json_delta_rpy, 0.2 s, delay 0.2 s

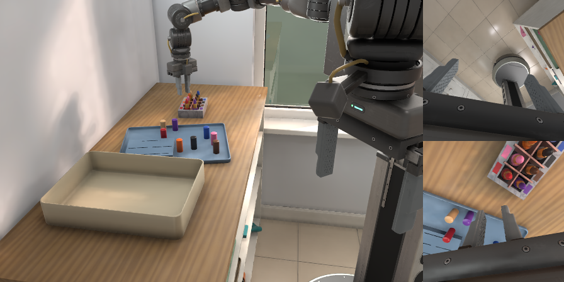R 351 -714 991, 0 0 -100, -97 -23 0, 27. L 562 394 1260, 0 0 -100, 0 -100 0, 110. Base. Camera 868 657 1519, -37 -81 -46, -90 43 -3

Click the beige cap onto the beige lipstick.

{"right": {"position": {"x": 38.2, "y": 19.8, "z": -5.1}}}
